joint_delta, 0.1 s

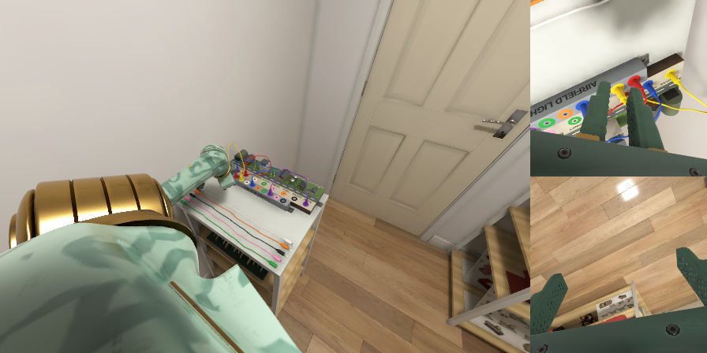R joints 17 140 -10 122 162 -86 39, 294 -398 420, 0 0 -100, 0 100 0, 110. L joints -19 42 28 114 54 -96 11, 338 580 111, 35 40 -84, 15 86 48, 18. Torso joints 417. Base. Head 50 42. Camera 94 64 622, 48 57 -67, 77 -64 0

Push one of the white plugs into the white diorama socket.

L502552453480498422485500 B500500500
